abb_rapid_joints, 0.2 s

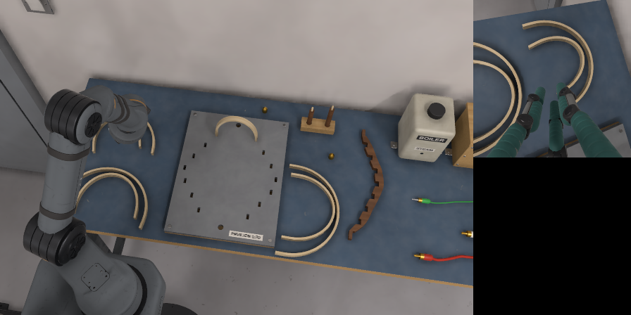R joints -56 73 33 118 44 33 -9, 544 129 131, 27 32 -91, 83 40 39, 23. Torso joints 847. Base. Camera -140 -319 1400, 46 7 -88, 15 -99 0
MoveAbsJ [-56.4,73.0,33.4,117.6,43.8,33.3,-9.2], vmax, fine, tool0;
g_MoveTo 22.7;
Set_torso [846.9];
Set_base [0.0,0.0,0.0];

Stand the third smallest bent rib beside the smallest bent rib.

MoveAbsJ [-56.4,61.5,31.3,120.2,31.2,28.5,9.1], vmax, fine, tool0;
